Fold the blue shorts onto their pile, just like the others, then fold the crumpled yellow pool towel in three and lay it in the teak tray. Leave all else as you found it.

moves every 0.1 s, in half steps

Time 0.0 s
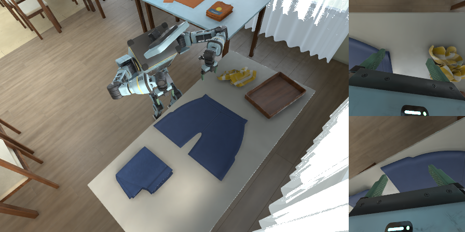C558 R447806474500600500584500555110e371764469 L530820534501600500583500556110e558778604

hold
B503498502
B510493506
B520487511
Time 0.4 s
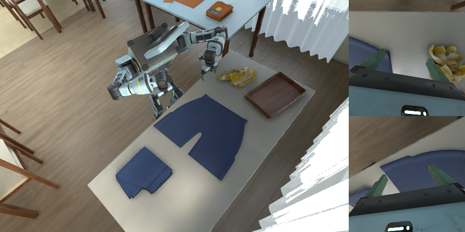C558 R448806472500600499583500556110e372764467 L531820533501600500582500557110e558778604

B530481517
B538476522
B545471526
B550468529
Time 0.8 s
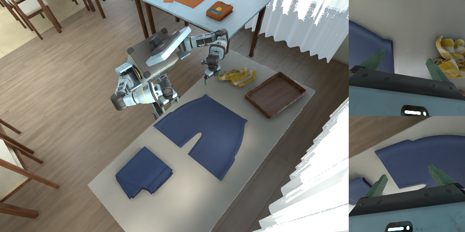C558 R456806456500600500580500560110e381764446 L535820523501600500579500562110e558778594

B552467531
B553467531
B551468530
B548470528
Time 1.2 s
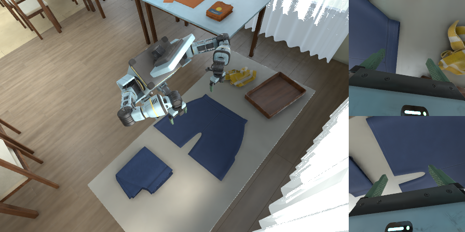C558 R472806431500600500573500568110e396764417 L543820505501600500572500569110e559778581

B542473525
B535477521
B527483516
B517489510
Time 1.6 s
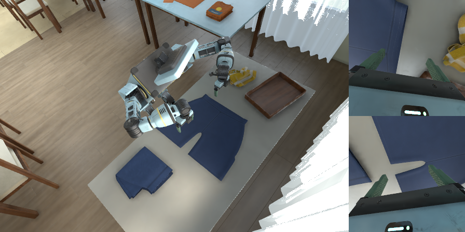C558 R482806418500600500569500572110e409764397 L549820496501600500568499573110e560778572

B507495504
hold
hold
hold
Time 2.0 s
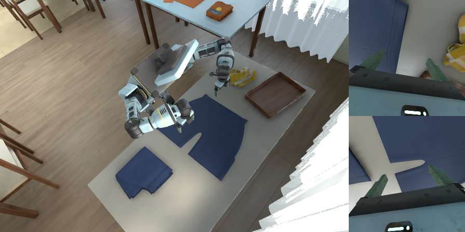C558 R482806418500600500569500573110e410764395 L549820496501600500568500574110e560778570

hold
hold
hold
hold
B497501500
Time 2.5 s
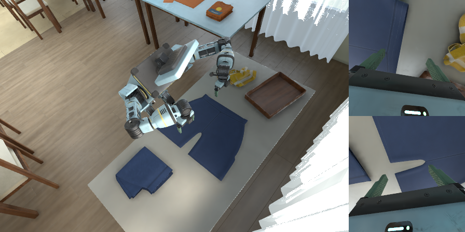C558 R482806418500600500569500573110e410764395 L549820496501600500568500574110e560778570

B487506499
B473512498
B459518497
B451522497
